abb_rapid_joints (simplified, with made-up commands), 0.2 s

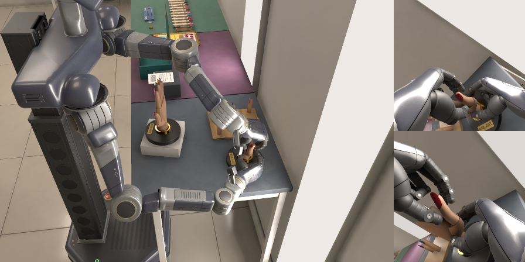R joints 49 32 -60 62 121 -53 -12, 573 -104 82, -3 100 -6, 100 3 0, 22, tips 16 28 124, 25 64 126, 6 66 124, -10 43 56, -22 41 51. L joints -29 90 -99 36 56 -88 68, 576 -135 148, -2 31 -95, -99 -11 -2, 29, tips 15 -24 124, 24 -69 125, 7 -69 125, -10 -40 66, -22 -39 59. Torso joints 554. Base. Camera 370 -1003 1046, 2 73 -69, 100 -2 0
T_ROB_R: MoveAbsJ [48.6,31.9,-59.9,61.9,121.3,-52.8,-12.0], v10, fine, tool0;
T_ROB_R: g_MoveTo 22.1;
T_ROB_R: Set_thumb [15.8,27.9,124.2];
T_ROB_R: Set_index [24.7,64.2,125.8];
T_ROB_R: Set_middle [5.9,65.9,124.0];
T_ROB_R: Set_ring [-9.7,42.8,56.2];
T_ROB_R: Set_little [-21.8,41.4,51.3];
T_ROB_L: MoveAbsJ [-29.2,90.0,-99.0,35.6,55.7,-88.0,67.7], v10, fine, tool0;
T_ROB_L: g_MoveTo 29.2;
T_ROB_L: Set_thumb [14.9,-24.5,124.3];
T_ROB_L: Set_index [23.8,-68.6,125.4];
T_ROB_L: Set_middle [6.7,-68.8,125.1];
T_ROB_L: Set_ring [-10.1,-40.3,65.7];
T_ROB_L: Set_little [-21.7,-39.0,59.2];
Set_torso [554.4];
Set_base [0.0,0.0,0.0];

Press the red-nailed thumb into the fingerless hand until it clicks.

T_ROB_R: MoveAbsJ [48.7,31.9,-59.9,62.0,121.3,-52.9,-11.9], v10, fine, tool0;
T_ROB_R: g_MoveTo 7.4;
T_ROB_R: Set_thumb [18.3,53.9,115.1];
T_ROB_R: Set_index [21.7,48.3,120.5];
T_ROB_R: Set_middle [5.7,54.7,119.1];
T_ROB_R: Set_ring [-9.8,43.1,56.1];
T_ROB_R: Set_little [-21.2,40.9,51.7];
T_ROB_L: MoveAbsJ [-25.5,90.3,-97.9,40.7,56.2,-85.3,63.2], v150, fine, tool0;
T_ROB_L: g_MoveTo 29.6;
T_ROB_L: Set_thumb [14.7,-24.2,124.2];
T_ROB_L: Set_index [23.8,-69.0,125.5];
T_ROB_L: Set_ring [-10.2,-40.6,65.1];
T_ROB_L: Set_little [-21.1,-38.9,59.0];
Set_base [0.1,0.0,0.0];
